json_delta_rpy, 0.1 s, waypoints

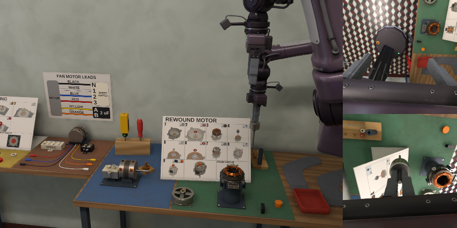R 459 -388 1107, 0 0 -100, -60 80 0, 7. L 343 21 1396, 0 0 -100, 41 -91 0, 110. Base. Camera 20 895 1606, 54 -77 -35, -82 -57 0

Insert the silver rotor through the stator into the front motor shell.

{"right": {"position": {"x": -1.1, "y": 74.3, "z": 7.8}, "rotation": {"roll": -0.3, "pitch": 0.0, "yaw": -0.1}, "grip": 0.00}, "left": {"position": {"x": -0.2, "y": 0.3, "z": 0.7}, "rotation": {"roll": 0.0, "pitch": 0.0, "yaw": -0.6}}, "base": {"forward": -0.1, "left": -0.4, "turn_left": 0.0}}
